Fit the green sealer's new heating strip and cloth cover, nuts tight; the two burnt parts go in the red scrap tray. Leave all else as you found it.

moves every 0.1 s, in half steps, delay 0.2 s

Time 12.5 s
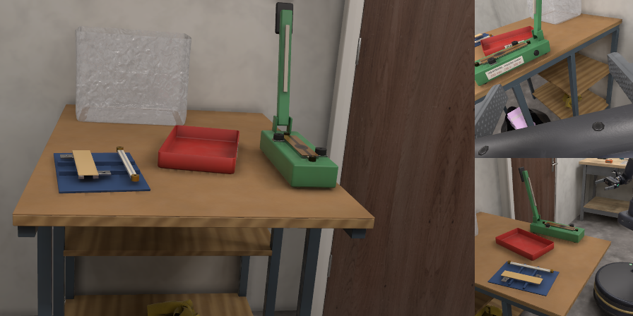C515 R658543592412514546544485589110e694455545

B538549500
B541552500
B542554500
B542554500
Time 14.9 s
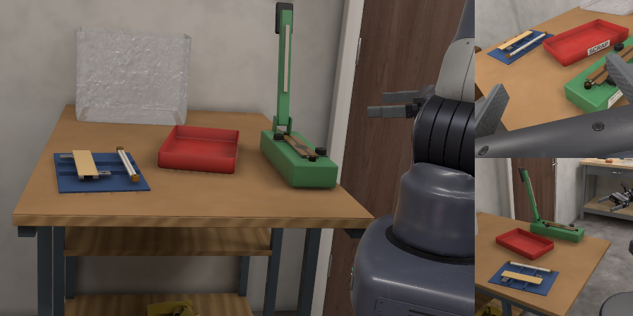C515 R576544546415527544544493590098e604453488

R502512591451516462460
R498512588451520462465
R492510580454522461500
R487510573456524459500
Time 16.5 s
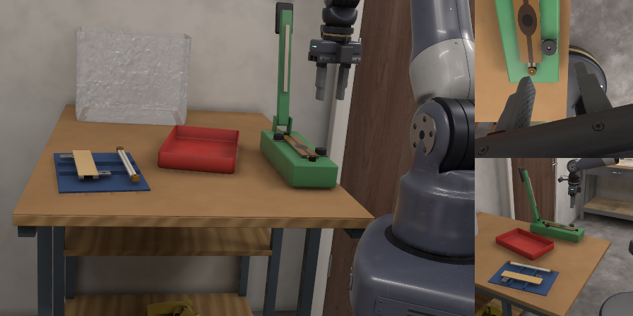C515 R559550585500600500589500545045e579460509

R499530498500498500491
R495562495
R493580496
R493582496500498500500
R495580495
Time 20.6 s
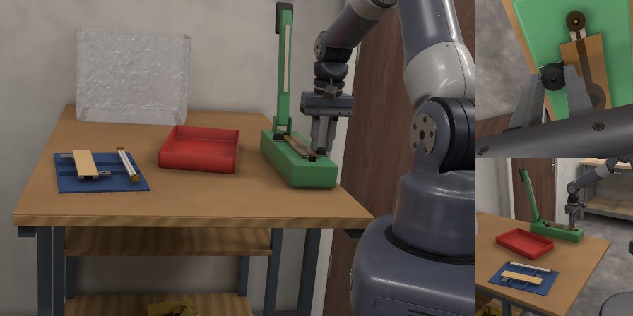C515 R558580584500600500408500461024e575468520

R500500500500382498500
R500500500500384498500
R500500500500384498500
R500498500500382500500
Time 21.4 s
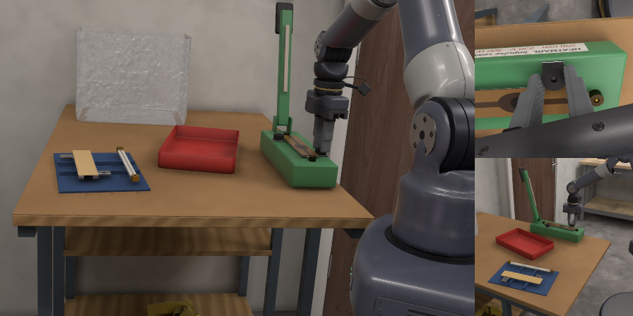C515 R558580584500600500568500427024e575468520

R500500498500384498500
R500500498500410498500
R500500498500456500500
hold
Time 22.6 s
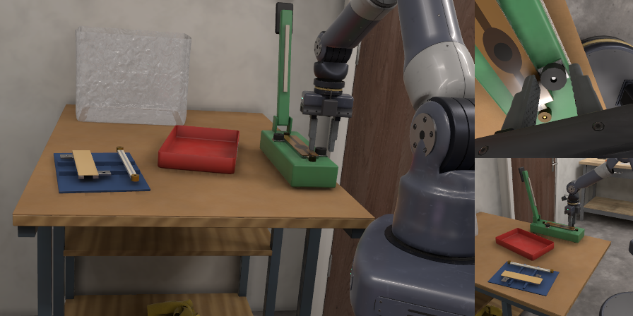C515 R558580584500600500600500503034e575468520

R500500498500614500500
R500498500500618500500
R500498500500618500500
R500498498500616500500
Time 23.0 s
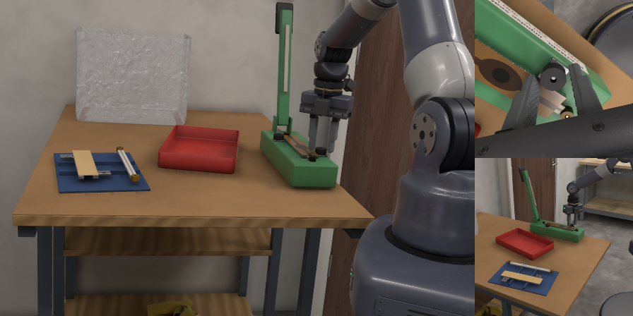C515 R558580584500600500578500438034e575468520

R500500498500618500500
R500500498502618500500
R500500500502616500500
R500498500500618500500
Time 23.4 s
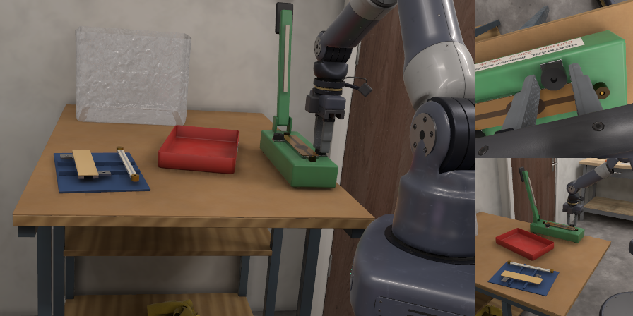C515 R558580584500600500500500400034e575468520

R500498498500620500500
R500498498500616500500
R500500498500618500500
R500500500502618500500
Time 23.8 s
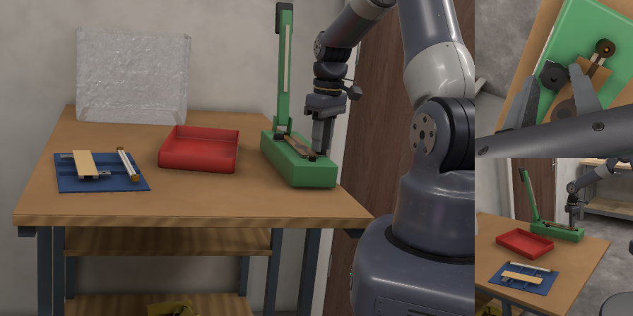C515 R558580583500600500422500437034e575468520

R500498500502618500500
R500498498501618502500
R502500499500618502500
R502500499500618500500
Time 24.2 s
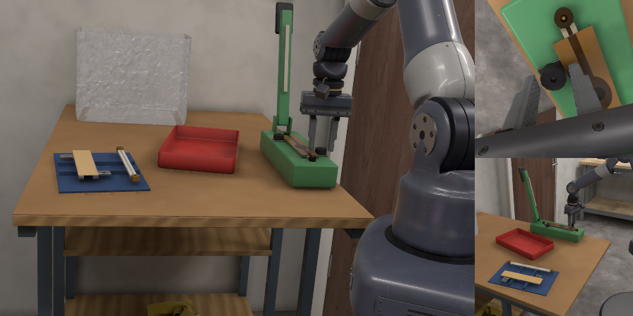C515 R558580584500600500402500522034e575468520

R500500500500616500500
R498498500502616500500
R500498498502616500500
R500498498500616500500
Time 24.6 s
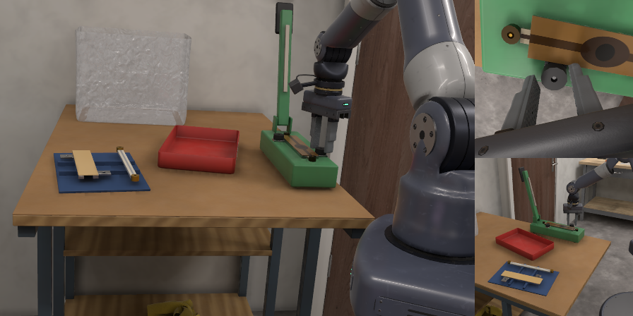C515 R558580584500600500467500594034e575468520

R500500500500620500500
R500500500502618500500
R500498498502616500500
R500498498500608500500
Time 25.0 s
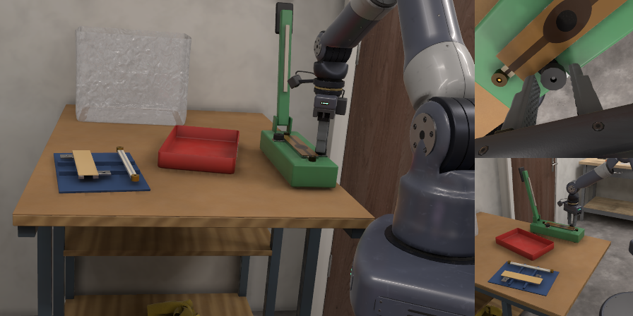C515 R558580584500600500553500585034e575468520

R500500498500568500500
R500500500500524500500
hold
hold
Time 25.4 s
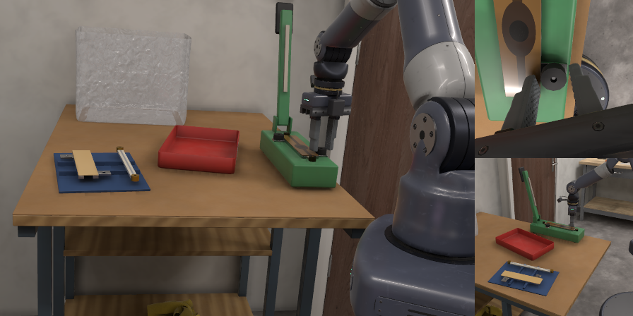C515 R558580584500600500588500547034e575468520

R500498498500500500466
hold
hold
hold
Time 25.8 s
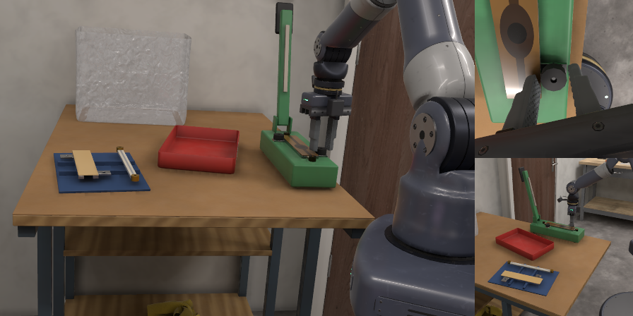C515 R558580584500600500589500546027e575468520

R500500498500492500500
R500500498500450500500
R500500498500406500500
R500500498500386500500
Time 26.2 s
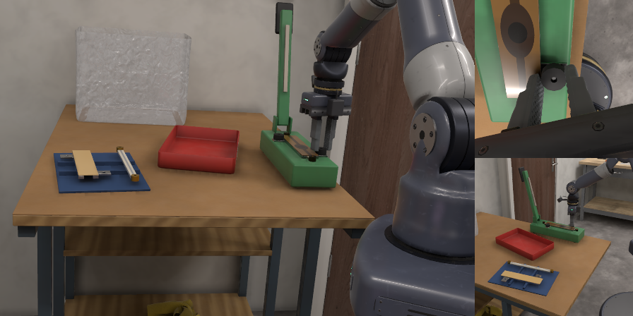C515 R558580584500600500585500553026e575468520

R500500498500382500500
R500500498500384500500
R500500498500382500500
R500500498498384500500
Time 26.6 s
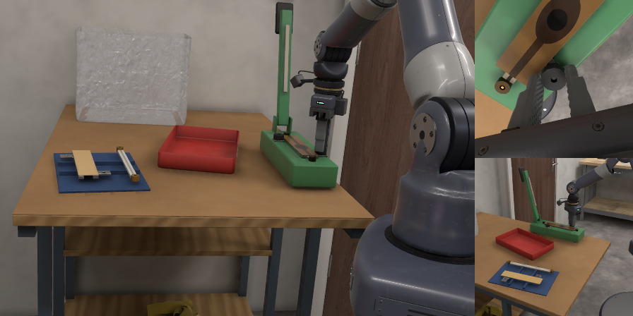C515 R558580584500600500504500600026e575468520

R500500498498382500500
R500500498500382500500
R500500500499382498500
R500500500499384498500
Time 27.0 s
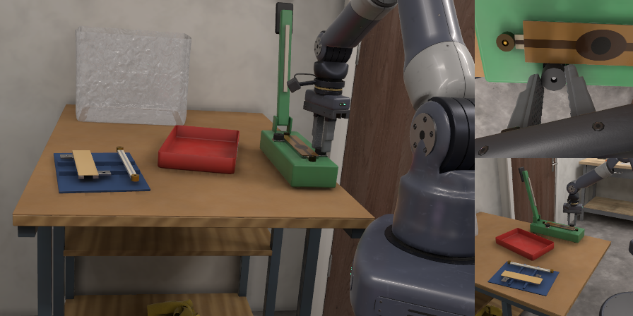C515 R558580583500600500432500574026e575468519

R500500500500380500500
R500500500500380500500
R500500500500384500500
R500500500500384500500
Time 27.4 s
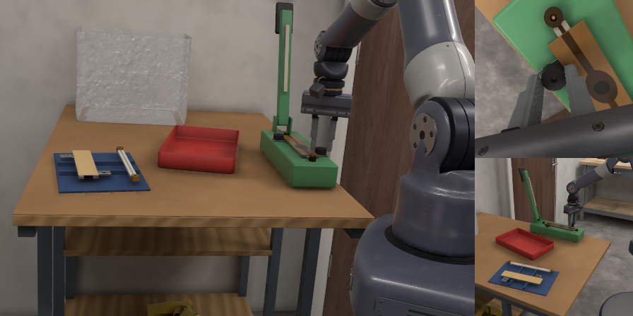C515 R558580583500600500400500492026e575468520

R500500500500384498500
R500500500500384498500
R500500500500380500500
R500500500500382500500
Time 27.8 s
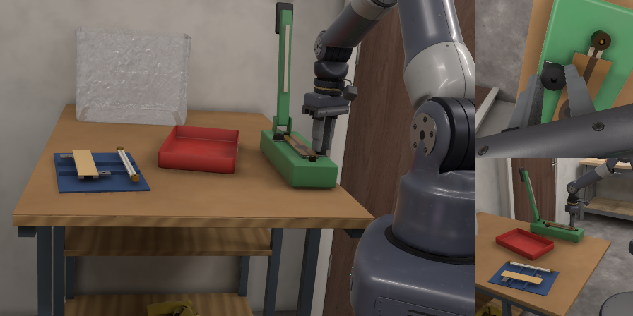C515 R558580584500600500443500418026e575468520

R500500500500384500500
R500500500500384500500
R500500498500382498500
R500500498500382498500
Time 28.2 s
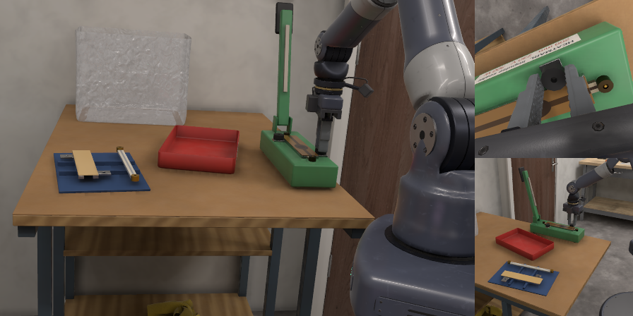C515 R558580584500600500529500404026e575468520

R500500498498382500500
R500500498498382500500
R500500498500390498500
R500500498500430498500
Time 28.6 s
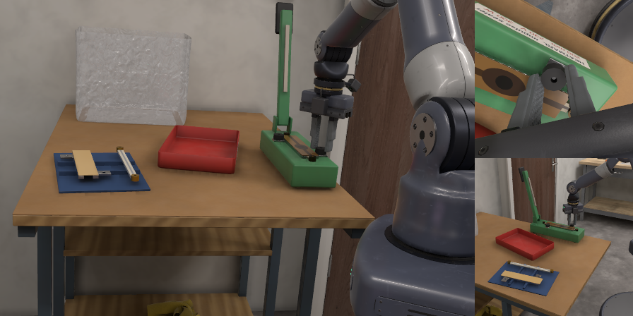C515 R558580584499600500593500462026e575468519

hold
hold
hold
R500500498498500500510
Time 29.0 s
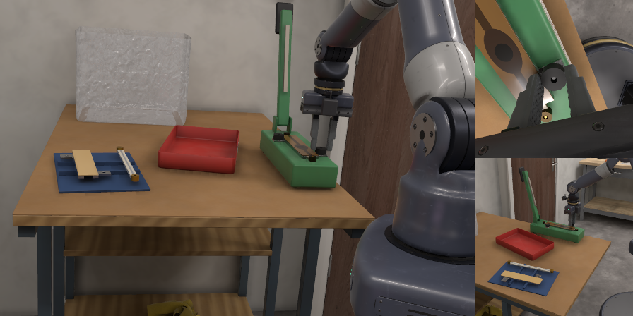C515 R558579584500600500600500503026e575467519

R500500498498500500508
hold
hold
R500498500500526498500
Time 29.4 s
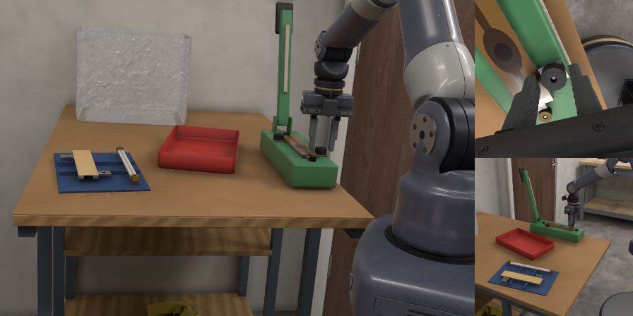C515 R558580583500600500600500503034e575468520

R500498500502574500500
R500498498502606500500
R502498499500618500500
R500500500500618500500
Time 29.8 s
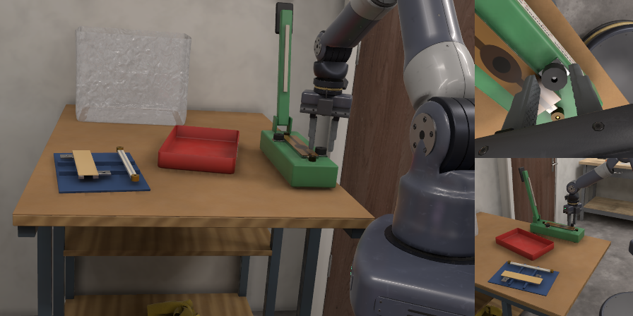C515 R558579583500600500585500447034e575467519

R500500500500616500500
R500500498500620500500
R500498498502616500500
R500498498502618500500
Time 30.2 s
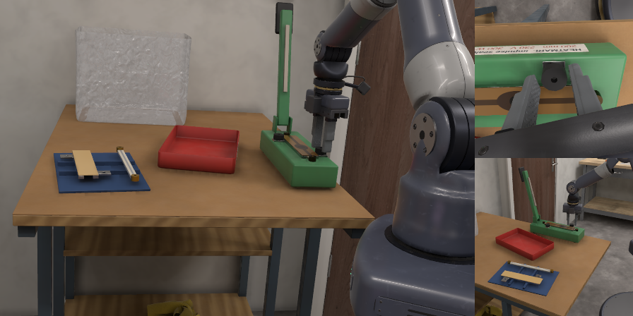C515 R558580584500600500511500401034e575468520

R500498500500618500500
R500500500500616500500
R500500498500616500500
R500500498502618500500
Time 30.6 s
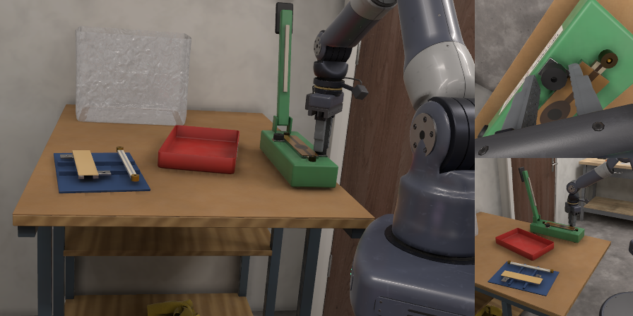C515 R558580584501600500430500429034e575468520

R500500500502618500500
R500498498500620502500
R500498498500620502500
R500498500502618500500
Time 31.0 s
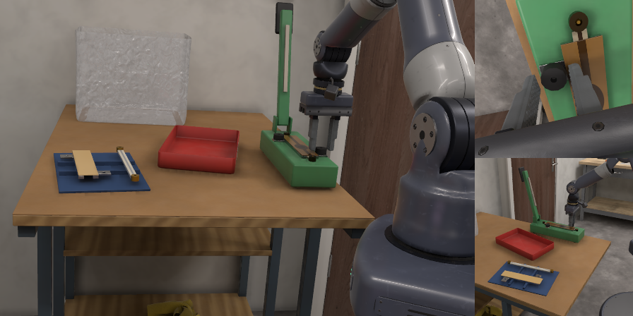C515 R558580583500600500401500511034e575468520

R500500500502616500500
R500500498500616500500
R500500498500616500500
R500498498500616500500
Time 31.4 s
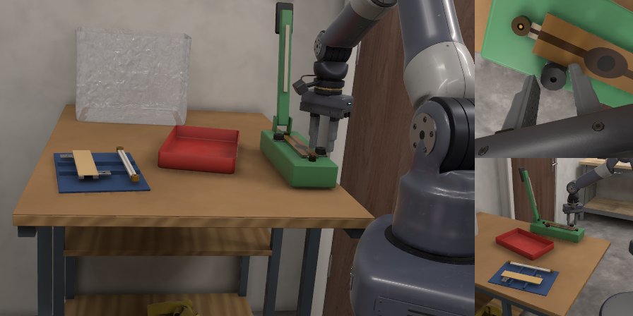C515 R558580584500600500446500584034e575468520

R500498498502620500500
R500498500502616500500
R500500500500616500500
R500500500500618500500
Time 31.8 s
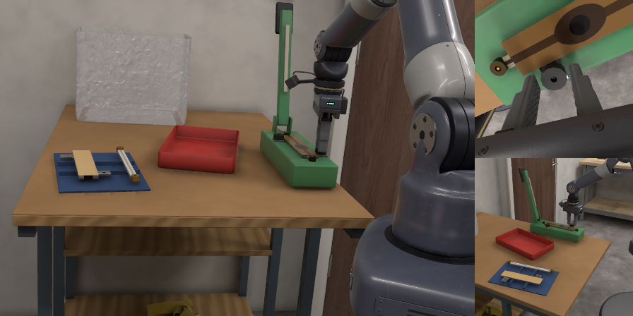C515 R558579584500600500521500598034e575468519

R500500498502618500500
R500498498502590500500
R500498498500542500500
hold
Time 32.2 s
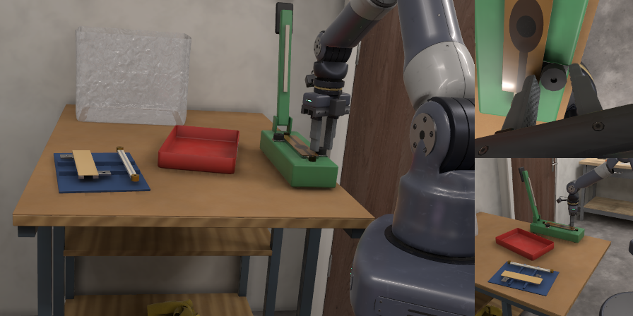C515 R558580583500600500586500551034e575468519

hold
R500500500500498500466
hold
hold
R500498498
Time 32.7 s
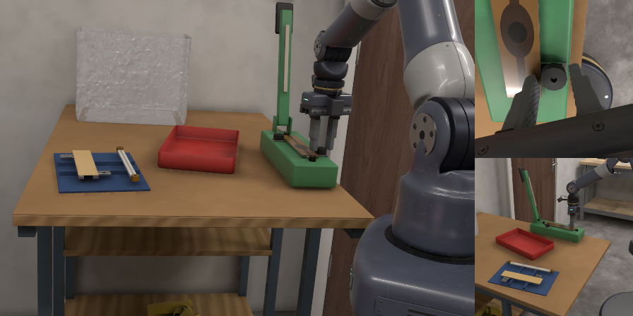C515 R558580584500600500588500547026e575468520

R500498498500492500500
R500498498500450500500
R500498498500406500500
R500498498500388500500
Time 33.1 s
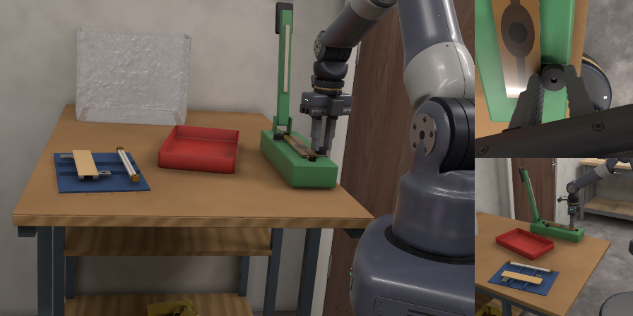C515 R558580584500600500579500561025e575468520

R500498498500384500500
R500498498500382500500
R500498498498382500500
R500498498498382500500
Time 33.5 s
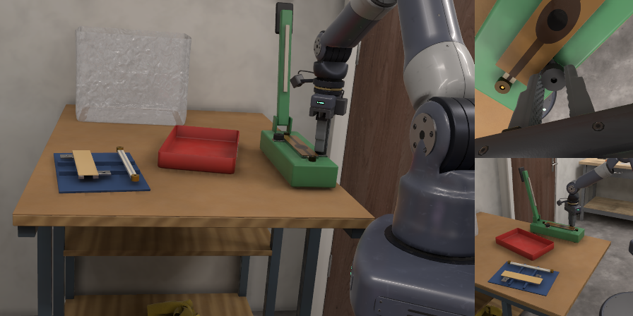C515 R558580584500600500505500600025e575468519

R502498499498380500500
R502498499500382500500
R502498500500382498500
R500498500500384498500
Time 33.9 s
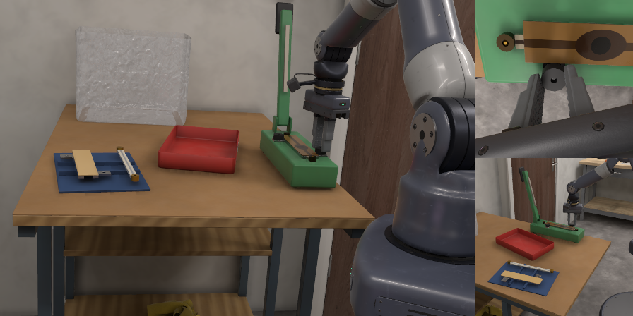C515 R558580583500600500432500573025e575468519

R500498500500382498500
R500498500500384498500
R500498500500382498500
R500498500500382498500
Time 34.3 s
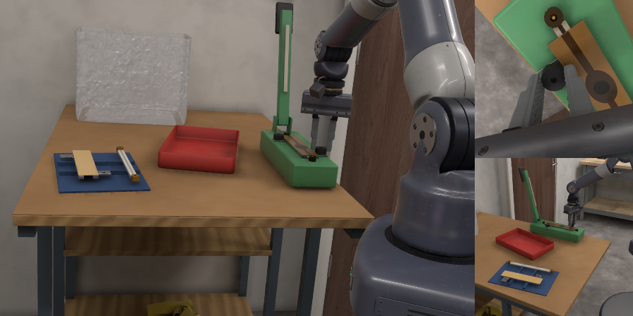C515 R558580583500600500400500493025e575468519

R500498500500382498500
R500498500500382500500
R500498500500384500500
R500498500500384500500
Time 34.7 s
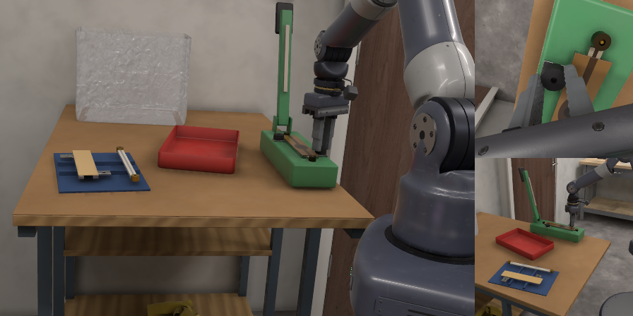C515 R558579583500600500444500417025e575468520

R500498500500382500500
R500498500500380500500
R500498498500380498500
R500498498500384498500
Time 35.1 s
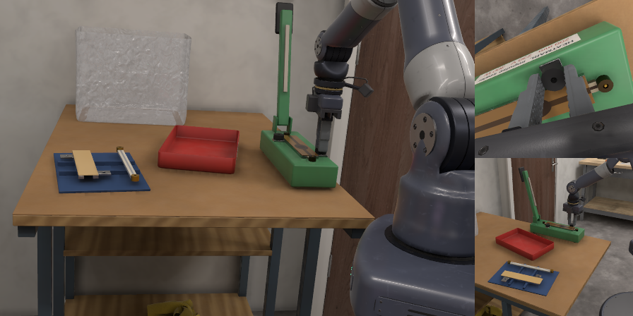C515 R558579584500600500530500404025e575468519

R500498498498382500500
R500498498498384500500
R500498498500390500500
R500498498500430500500
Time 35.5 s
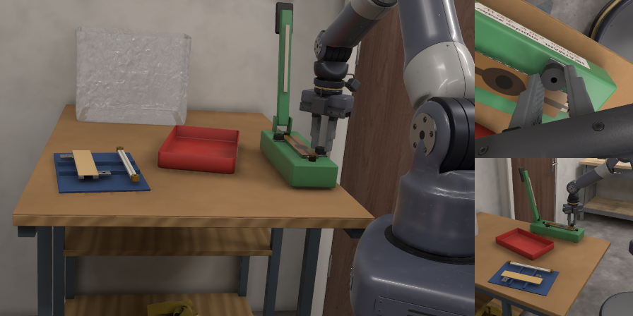C515 R558579584500600500593500463024e575468520

R500498498500478500500
hold
hold
R500498498500500500510
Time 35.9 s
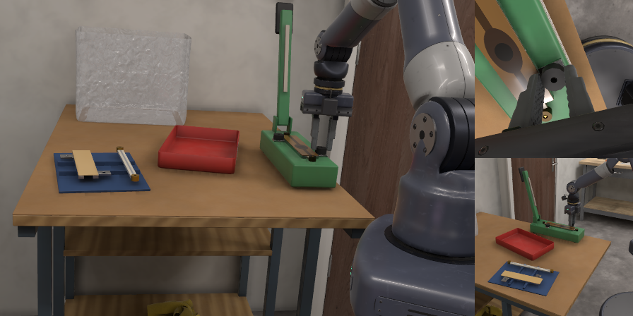C515 R558579584500600500600500504024e575468519

hold
hold
hold
R500500500500528500500
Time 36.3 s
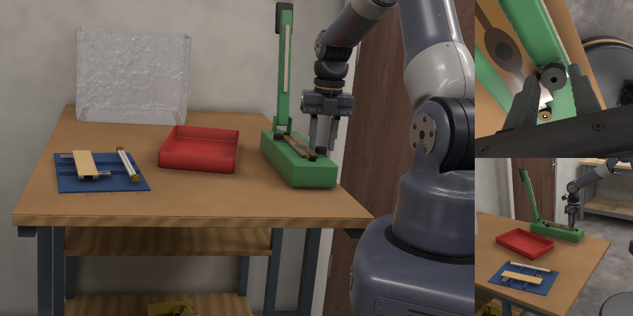C515 R558579583500600500600500504034e575467519

R500500500500574500500
R500500498500606500500
R500498498500616500500
R500498500502618500500
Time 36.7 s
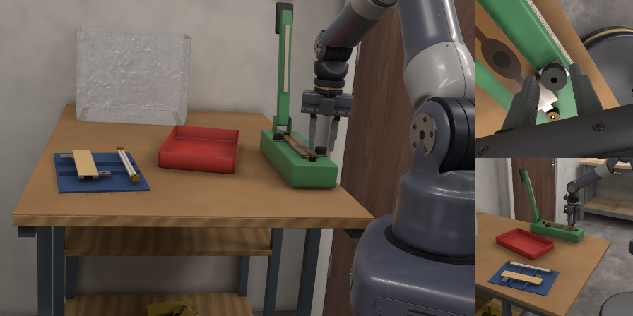C515 R558579584500600500595500467034e575468520

R500498500502618500500
R500500498500618500500
R500500498500618500500
R500498500500616500500
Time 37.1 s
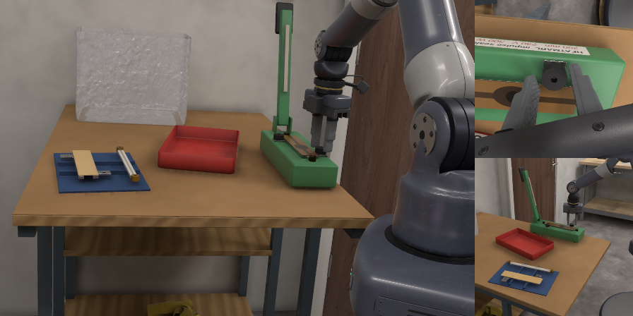C515 R558579584500600500522500403034e575467519

R500498500500618500500
R500500498500618500500
R500500498500618500500
R500498498502620500500
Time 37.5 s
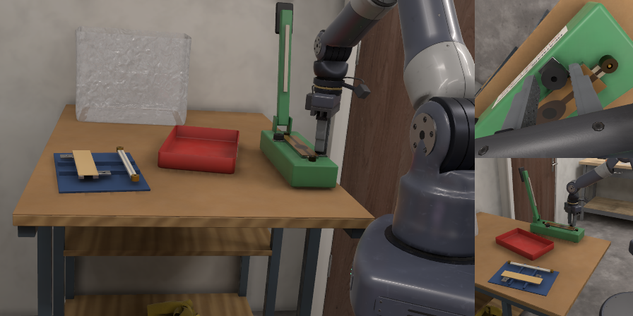C515 R558579584500600500439500421034e575468519

R500498498502620500500
R500500498500618500500
R500500500500616502500
R500498500502620500500
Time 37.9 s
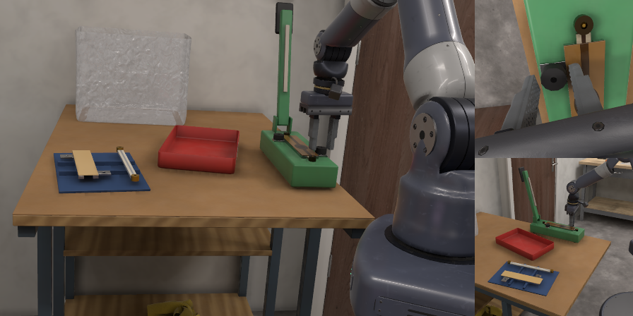C515 R558579583501600500400501499034e575468519

R502498499502618500500
R500500498500618500500
R500500500500616500500
R500500500502616500500
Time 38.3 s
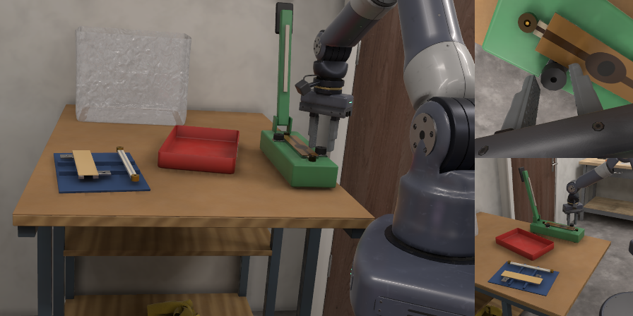C515 R558579583500600500438500578034e575468519

R500498498502618500500
R500498498500620500500
R500498500500618502500
R500500500502618500500
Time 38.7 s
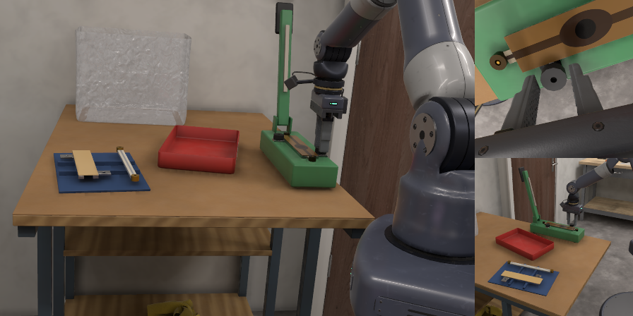C515 R558579583500600500511500599034e575468520

R500500498502618500500
R500498498500592500500
R500498498500546500500
hold
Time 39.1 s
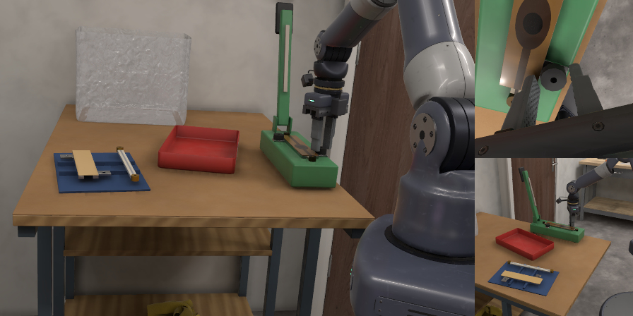C515 R558579583500600500583500556034e575468519

hold
hold
R500498500500498500466
hold
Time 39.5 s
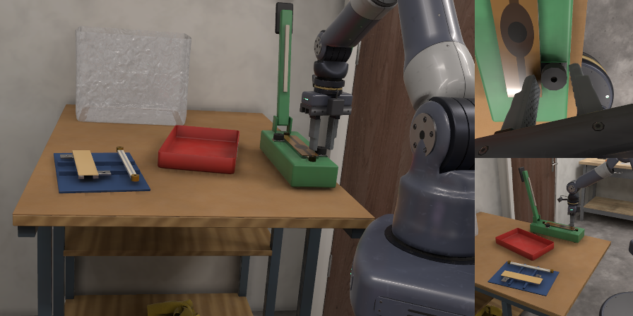C515 R558579583500600500589500546034e575468519

hold
R500500498
R500500498500474500500
R500500498500426500500
